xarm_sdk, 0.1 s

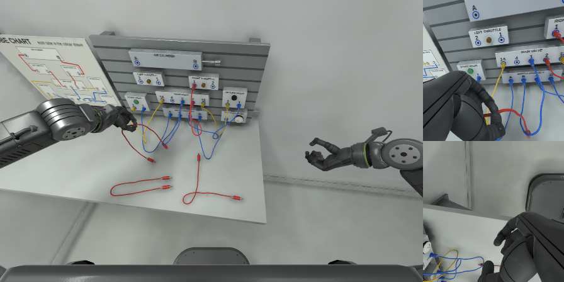R 427 -303 200, 66 74 -15, -20 -2 -98, 15, tips 14 20 91, 14 58 92, 5 37 62, -9 34 55, -18 33 50. L 497 248 229, 16 -47 -87, -95 -31 0, 0, tips 15 -31 91, 16 -43 92, 5 -37 52, -9 -36 47, -18 -35 43. Base. Head 0 52. Camera 128 0 613, 62 0 -78, 0 -100 0
right.set_servo_cartesian([427.4, -303.5, 200.0, -98.6, 7.5, -42.7])
right.set_gripper_position(155)
right.move_thumb(14.0, 20.3, 90.7)
right.move_index(14.0, 58.4, 91.6)
right.move_middle(5.1, 36.9, 62.4)
right.move_ring(-8.7, 34.1, 55.4)
right.move_little(-18.1, 32.9, 50.0)
left.set_servo_cartesian([496.6, 248.0, 228.8, -179.8, -29.5, -71.8])
left.set_gripper_position(0)
left.move_thumb(14.6, -31.3, 91.2)
left.move_index(15.8, -43.0, 92.4)
left.move_middle(5.5, -37.5, 52.4)
left.move_ring(-8.9, -36.0, 46.8)
left.move_little(-18.4, -35.0, 42.5)
base.move(0.0, 0.0, 0.0)
head.move(-0.1, 51.6)

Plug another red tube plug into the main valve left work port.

right.set_servo_cartesian([427.3, -303.7, 200.0, -98.6, 7.5, -42.7])
right.set_gripper_position(153)
right.move_thumb(14.0, 20.2, 90.7)
right.move_index(14.6, 58.4, 91.9)
right.move_middle(5.0, 36.1, 61.6)
right.move_ring(-8.7, 34.1, 55.5)
right.move_little(-17.9, 32.9, 50.1)
left.set_servo_cartesian([496.5, 248.0, 228.8, -179.8, -29.6, -71.8])
left.set_gripper_position(4)
left.move_thumb(16.3, -42.2, 84.8)
left.move_index(18.7, -31.5, 84.8)
left.move_middle(5.4, -37.5, 52.8)
left.move_ring(-8.6, -35.8, 46.9)
left.move_little(-17.8, -34.2, 43.1)
head.move(-0.1, 51.4)
